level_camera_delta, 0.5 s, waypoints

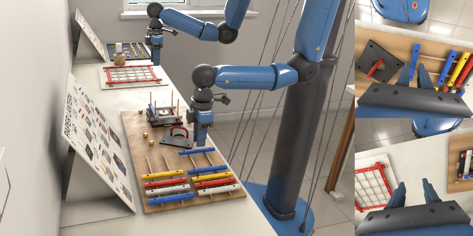R -88 442 1393, -1 100 0, 26 0 -97, 45. L 89 546 882, 0 100 0, 26 0 -97, 22. Base. Camera 611, 1 47 88, 100 -3 0

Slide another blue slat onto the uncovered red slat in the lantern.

R500500500 L500532500500500500500 B500500500
